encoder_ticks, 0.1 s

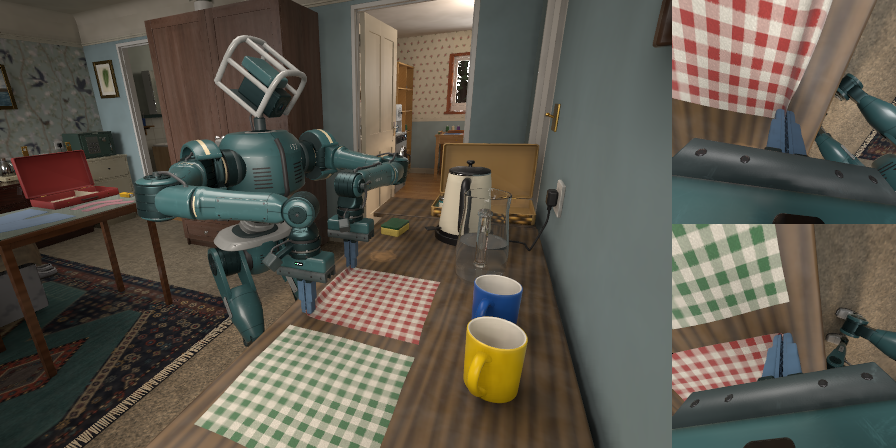R joints 91 37 -95 79 -89 86 -72, 548 -213 21, 1 -1 -100, -91 -42 -1, 2. L joints 84 13 -85 87 84 -93 9, 457 -5 21, 0 0 -100, -91 -41 0, 2. Torso joints 320. Base. Camera 1073 -568 413, -73 61 -32, 65 76 -4
3084,2465,971,2946,1035,3026,1223,2,3006,2191,1075,3038,3006,989,2145,2,320,0,0,2048

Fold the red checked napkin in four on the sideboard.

3138,2479,964,2966,1072,3059,1228,0,3043,2186,1104,3049,3042,950,2163,0,316,0,0,2048
